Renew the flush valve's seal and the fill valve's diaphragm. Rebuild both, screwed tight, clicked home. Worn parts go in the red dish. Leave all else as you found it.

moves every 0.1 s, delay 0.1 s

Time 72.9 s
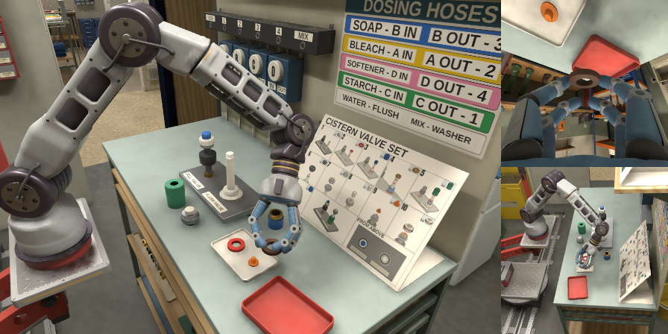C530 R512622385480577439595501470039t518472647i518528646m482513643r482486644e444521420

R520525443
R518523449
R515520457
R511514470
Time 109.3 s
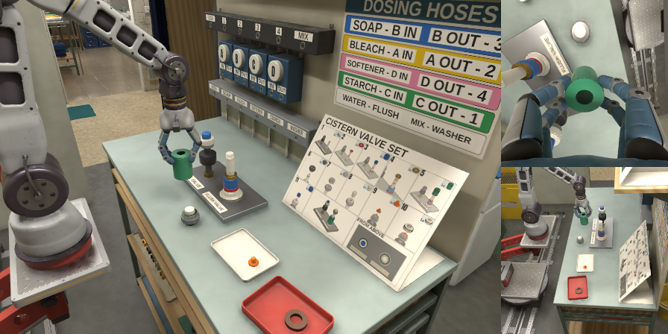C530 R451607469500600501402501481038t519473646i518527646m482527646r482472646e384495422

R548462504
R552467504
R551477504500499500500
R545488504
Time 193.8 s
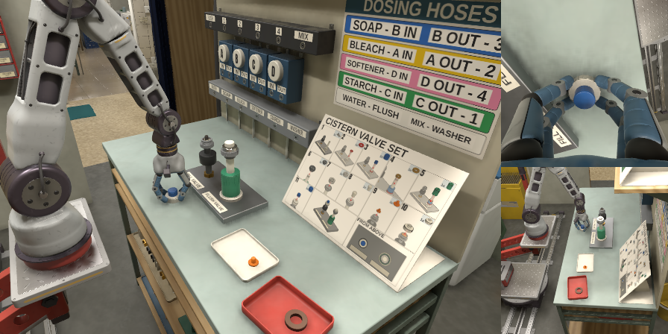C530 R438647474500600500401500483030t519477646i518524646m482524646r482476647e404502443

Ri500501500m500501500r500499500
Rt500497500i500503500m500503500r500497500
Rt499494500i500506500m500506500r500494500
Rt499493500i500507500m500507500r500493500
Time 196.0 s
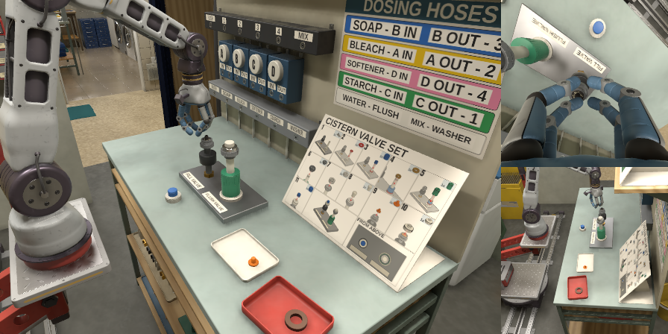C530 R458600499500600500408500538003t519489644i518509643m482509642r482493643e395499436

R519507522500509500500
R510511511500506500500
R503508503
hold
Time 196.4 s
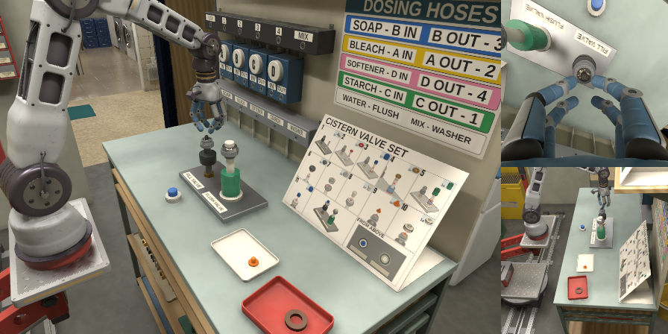C530 R465603507500600499413500549020t519482646i518518647m482518646r482482647e404503445

hold
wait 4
R501501500
R501502500
R501504500
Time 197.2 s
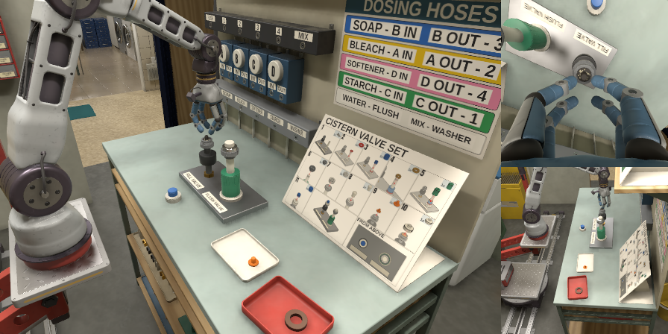C530 R465604507500600500413500549020t519482646i518518647m482518646r482482647e404503445

R500505500
R500506500
R500506500
R500506500
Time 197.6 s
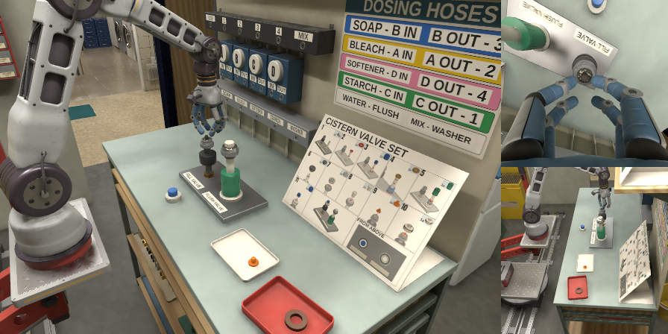C530 R465605507500600500413500549020t519482646i518518647m482518646r482482647e405503446

R500506500
R499506500
R500506500
R500504500
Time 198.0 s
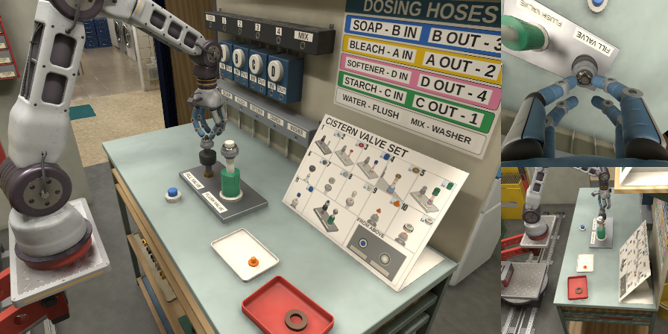C530 R465608507500600500413500549020t519482646i518518647m482518646r482482647e405504447

R500500500
hold
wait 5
R501499500t500501500i500499500m500499500r500502500
Rt500505500i500495500m500495500r500505500
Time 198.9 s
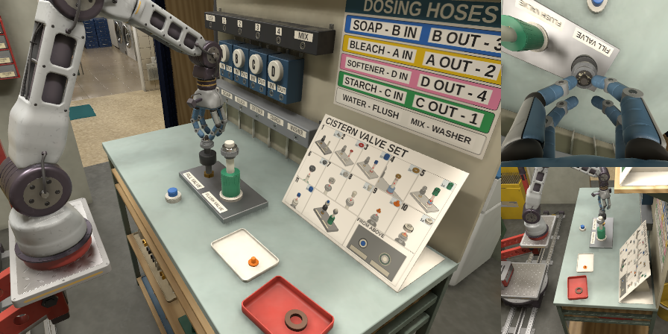C530 R465608507500600500413500549020t519482646i518518647m482518646r482482647e405504447

hold
Rt500505500i500495500m500495500r500506500
Rt500505500i500495500m500495500r500506500
Rt500505500i500495500m500495500r500506500
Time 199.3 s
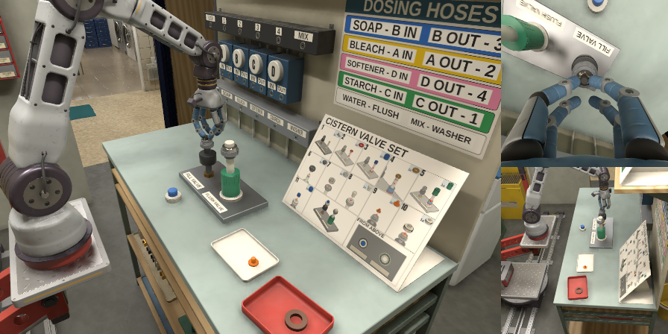C530 R465608507500600500413500549010t519487647i518514647m482514647r482487647e405504447

Rt500499500i500499500m500495500r500506500
Rt500499500m500495500r500506500
Ri500500499m500495500
Rt500503499i500497499m500499499r500502499
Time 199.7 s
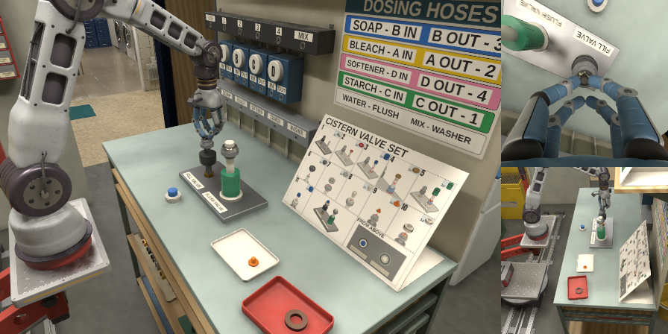C530 R465608507500600500413500549010t519487647i518513647m482508647r482494647e405504447

Rt500506498i500492497m500494497r500506497
Rm500495497
Ri500493498m500496498r500505498
hold
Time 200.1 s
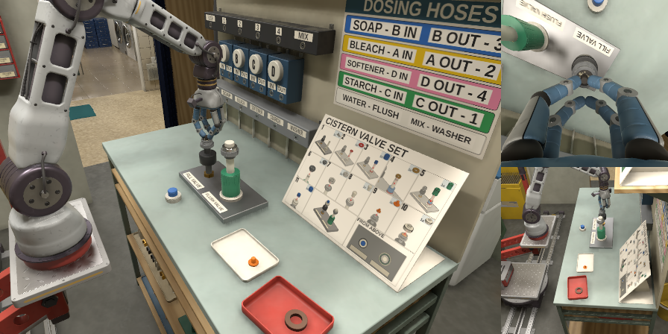C530 R465608507500600500413500549008t519488647i518512647m482507646r482495647e405504447

hold
R500495500
R500488500500501500500
R500479495500505500500m500495498
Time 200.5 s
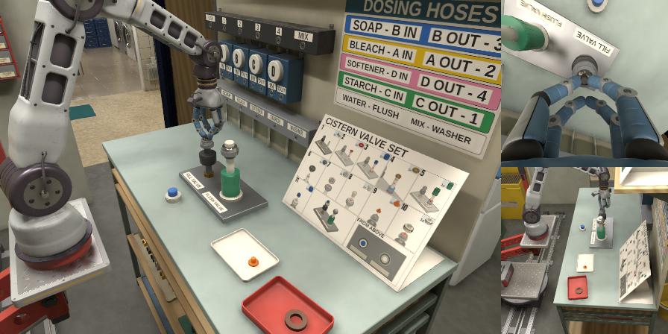C530 R465607507500600500413500549008t519488647i518512647m482508646r482495646e405504446

R501473487500509500500i500493497
R502473470500514500500r500505497
R504479455500517500500i500492497
R505488443500519500500
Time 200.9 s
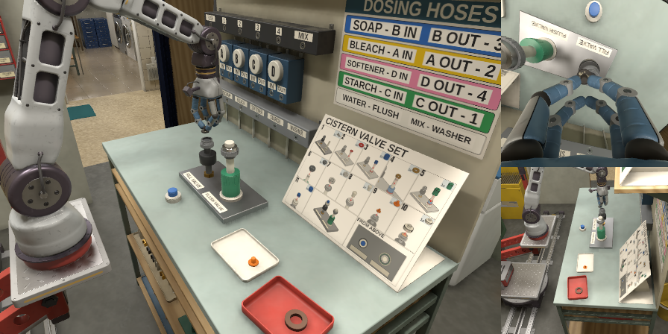C530 R466597499500600500421500561007t519488647i518512647m482508646r482495646e401501441

R506496439500519500500
R507502437499520500500t500506498i500492497m500494498r500506498
R508506438499520500500i500491496m500493497r500507497
R510509438499520500500
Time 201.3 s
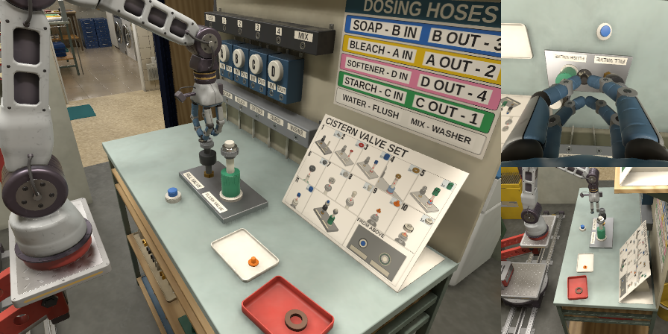C530 R469595474500600500440500580007t519488647i518512647m482507646r482495646e395497429

R511511439500520500500m500493497
R513513440499520500500t500506497i500491497
R515514441499520500500
R517516441499520500500
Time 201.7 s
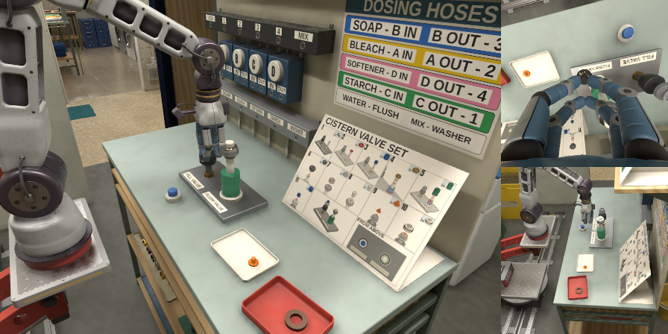C530 R474600450500600501465499594007t519488647i518512646m482507646r482495646e393496423

R518517442499520500500
R520518443499520500500
R522519444499520499500
R524521445499520499500
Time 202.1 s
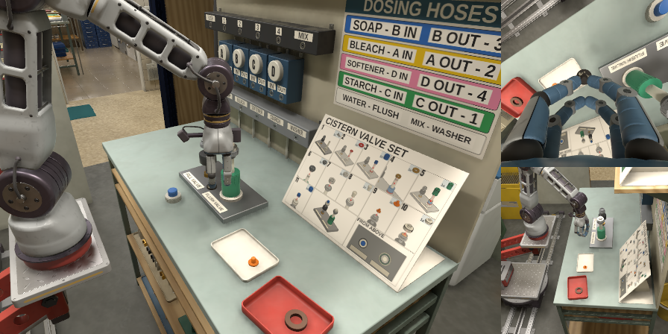C530 R481607426499600501492499600007t519488646i518512647m482507646r482495646e399497419

R526522447499520500500
R528523448499520500500
R529523449499520500500
R530525450499520499500
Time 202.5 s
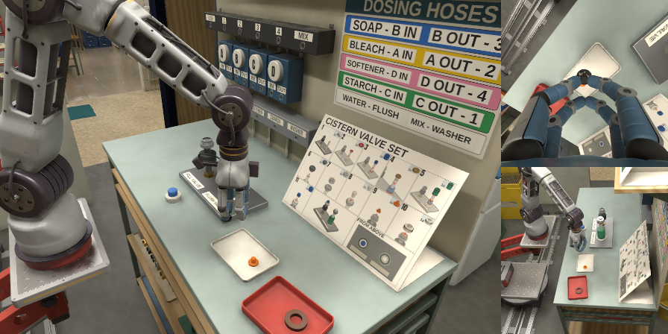C530 R492616405499600501520499598007t519488646i518512647m482507646r482495646e411501413

R532526451499520499500
R532528453499520499500
R532528456499520500500
R528528462500518500500
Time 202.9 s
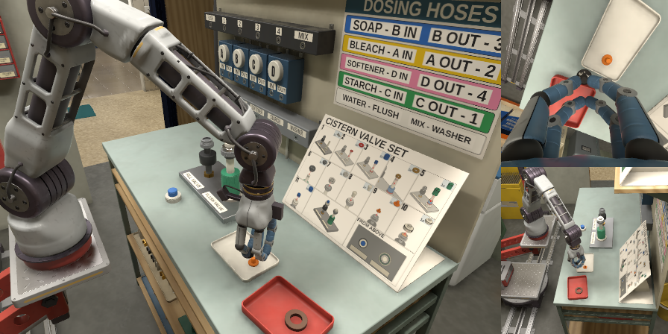C530 R505627385500600500547500588007t519488646i518512647m482507646r482495646e427509404

R523525470500514499500
R515520481499510499500
R508514490499506499500
R503508496499503500500
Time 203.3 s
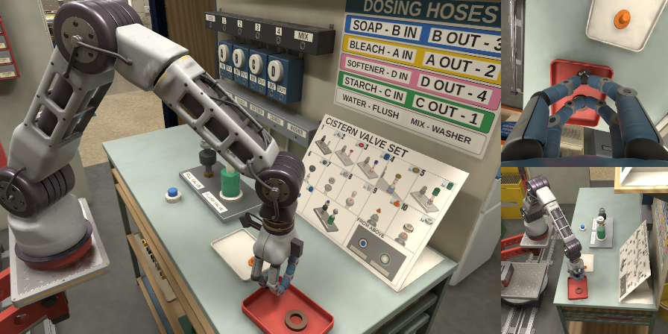C530 R513636375500600500562500578007t519488646i518512647m482507646r482495646e438518396

R500503499500501500500
hold
hold
R500500500
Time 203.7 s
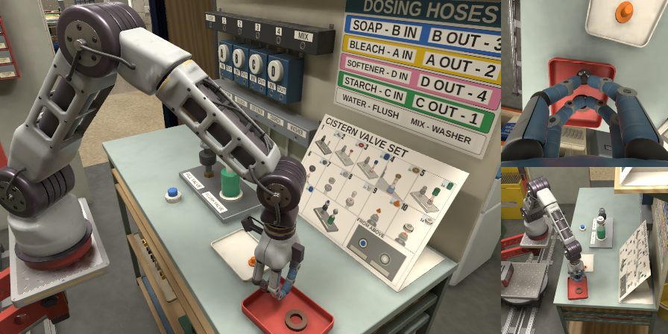C530 R513637374500600500563500577007t519488646i518512647m482507646r482495646e439519396

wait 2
R500504499
R500509498
R499516497
R499519497
R500516498
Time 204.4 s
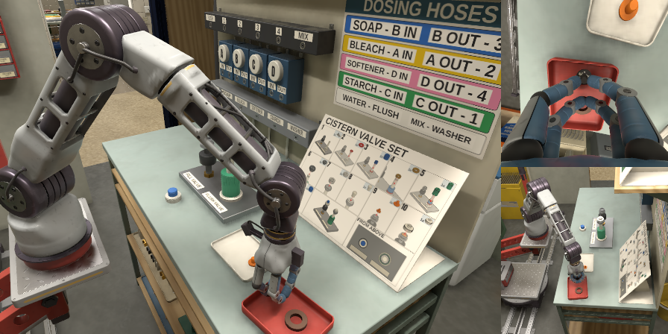C530 R513640373500600500563500577007t519488646i518512647m482507646r482495646e441521395

R500509499t500504499i500493497m500495498r500506498
R500504500t500501499i500497499m500498499r500502499
R500502500t500499500i500501500m500501500r500499500
hold
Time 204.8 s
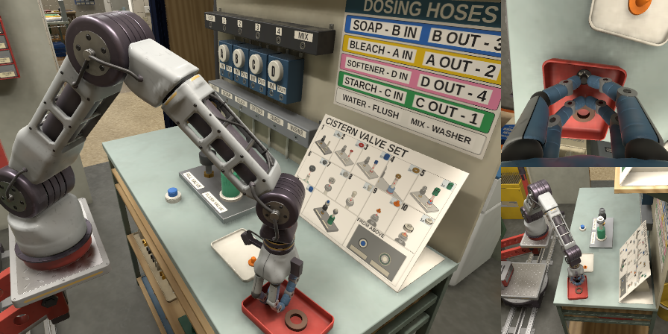C530 R513645373500600500563500577008t519488647i518512647m482507646r482495646e443523394

Ri500501500m500501500r500499500
Rt500499500i500501500m500501500r500499500
Rt500497500i500503500m500503500r500497500
Rt500495500i500505500m500507500r500493500
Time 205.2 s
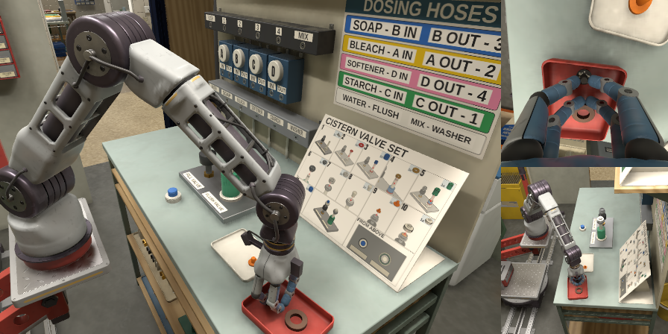C530 R513645373500600500563500577011t519487647i518513647m482509646r482493646e443523394

Ri500503500r500491500
Rt500499500
hold
Rm500502501
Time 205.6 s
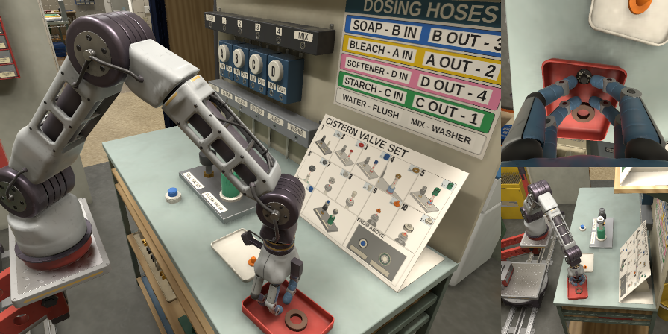C530 R513645373500600500563500577019t519482647i518517647m482515646r482486646e443523394

hold
Rm500501500
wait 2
R500494500t500498500i500502500m500502500r500498500
R500486501
R499478506500495500500i500501500
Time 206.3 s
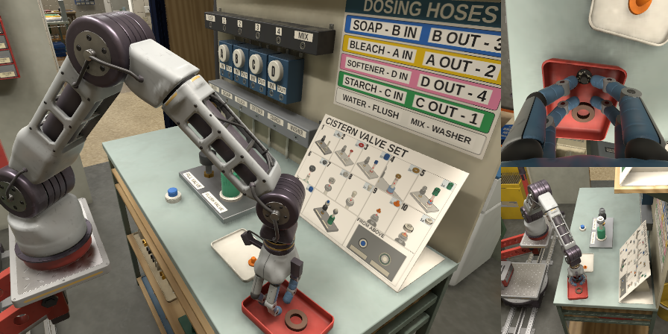C530 R513645373500600500563500577018t519483647i518517647m482517646r482484646e443522394

R498477515500489500500
R494484531500482500500
R492495546500477500500
R490505552500476500500
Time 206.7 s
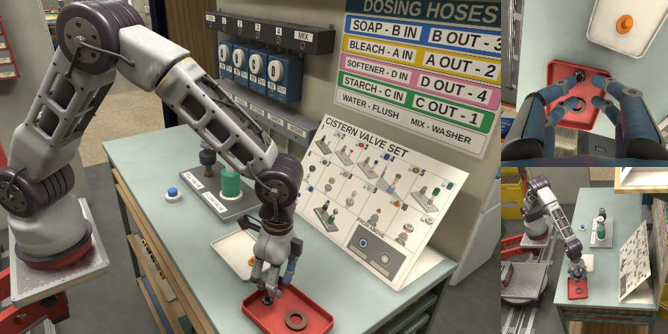C530 R512636379500600500552500585021t519481647i518518647m482518647r482482646e438518398

R491510547500478500500
R494510534500484500500
R496508521501489500500
R498504509
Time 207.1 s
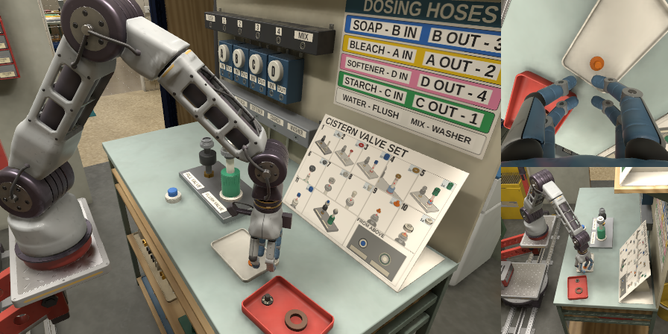C530 R509639397500600499525500597021t519481647i518518647m482518647r482482646e437515407

R499502503
hold
hold
hold
R500498500500496500500
